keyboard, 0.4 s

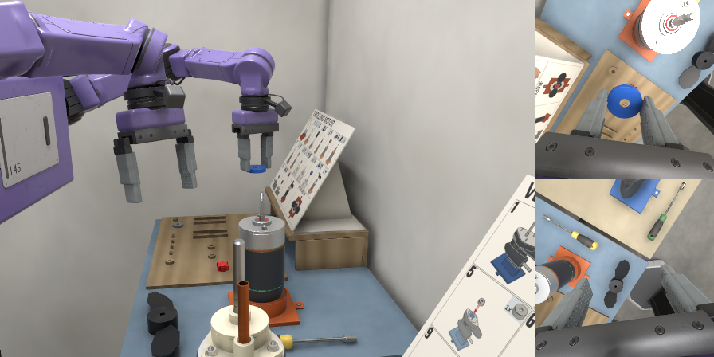R -163 200 686, 13 98 -12, -66 0 -75, 94. L -26 239 1014, 1 100 -1, -83 0 -55, 45. Base. Camera 535, 0 26 97, 100 0 0

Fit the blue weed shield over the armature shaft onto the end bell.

L> d4 f7 s69 e7 x8
